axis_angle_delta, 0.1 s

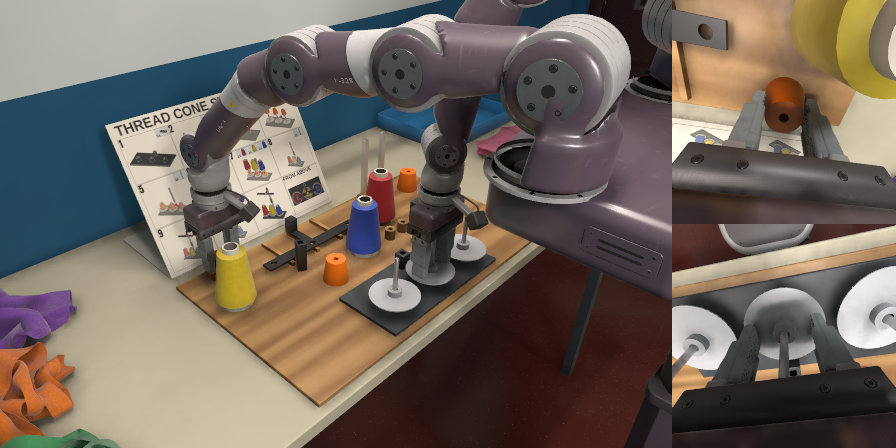R 291 47 61, 0 0 -100, -2 100 0, 57. L 581 297 44, -1 -1 -100, 0 100 -1, 41. Base. Camera -178 746 656, 61 -59 -53, -70 -71 0

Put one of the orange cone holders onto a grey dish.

right position: 0.0 0.0 0.3; rotation: 0.94 0.32 -0.13 0.1
left position: 0.0 0.0 0.2; rotation: 0.80 -0.58 -0.14 0.1; gripper: 3.6
base: 0.0 0.0 0.0
